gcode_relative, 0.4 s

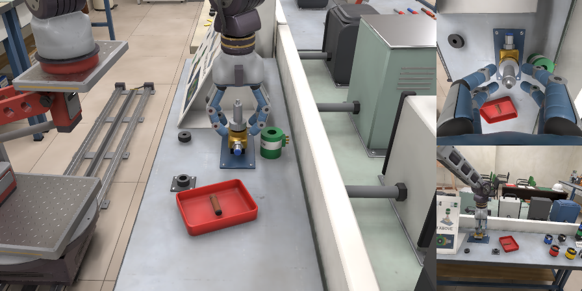R 808 -346 76, 1 0 -100, 99 12 1, 41, tips 19 -29 147, 18 29 147, -18 29 147, -18 -28 147. Base. Camera 866 -1019 463, -12 83 -54, 99 13 -2

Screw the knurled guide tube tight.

G91 G1 X12.1 Y8.0 Z0.0 A-0.4 B0.3 C48.7 S41.1
